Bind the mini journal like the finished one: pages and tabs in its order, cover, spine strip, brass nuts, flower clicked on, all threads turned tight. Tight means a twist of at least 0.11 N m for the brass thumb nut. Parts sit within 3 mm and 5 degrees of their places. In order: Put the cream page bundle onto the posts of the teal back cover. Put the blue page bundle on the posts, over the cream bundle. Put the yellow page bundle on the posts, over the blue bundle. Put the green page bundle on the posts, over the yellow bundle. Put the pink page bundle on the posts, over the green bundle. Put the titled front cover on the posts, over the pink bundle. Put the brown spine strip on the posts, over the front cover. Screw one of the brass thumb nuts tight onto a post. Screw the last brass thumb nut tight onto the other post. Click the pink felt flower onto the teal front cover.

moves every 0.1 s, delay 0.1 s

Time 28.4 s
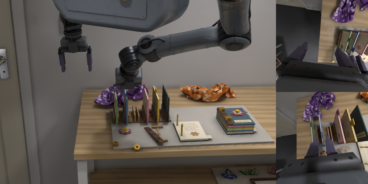C522 R491643608493578562599500510027e574569545 L442627622505600505600495499094e375531593

R500500500
R500502500
R500510500
R500518500
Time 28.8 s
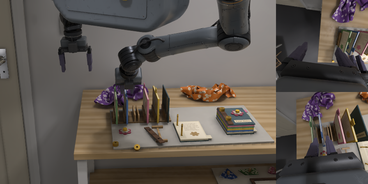C522 R491644608493578562599500510027e573570545 L442627622505600505600495499094e375531593

R500521499
R500520499
R500515500
R500510500
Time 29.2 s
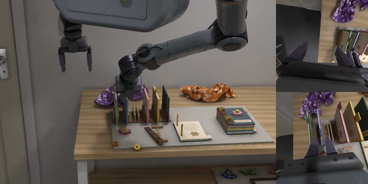C522 R491652608493578562599500510027e571570545 L442627622505600505600495499094e375531593

R500505500
hold
hold
R500500500500500500474
hold
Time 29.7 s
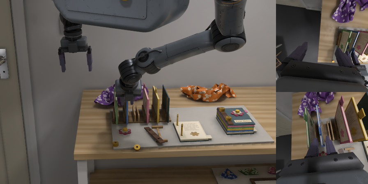C522 R491655608493578562599500510027e569570545 L442627622505600505600495499094e375531593

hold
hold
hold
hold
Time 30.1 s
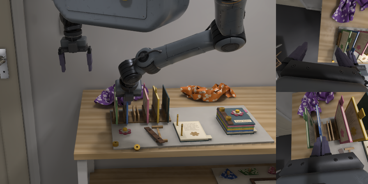C522 R491655608493578562599500510007e569570545 L442627622505600505600495499094e375531593

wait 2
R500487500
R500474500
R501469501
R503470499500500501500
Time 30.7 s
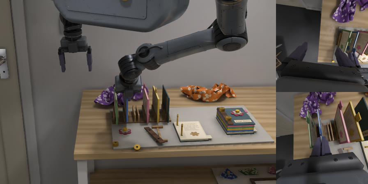C522 R491649608493578562599500510007e572570545 L442627622505600505600495499094e375531593

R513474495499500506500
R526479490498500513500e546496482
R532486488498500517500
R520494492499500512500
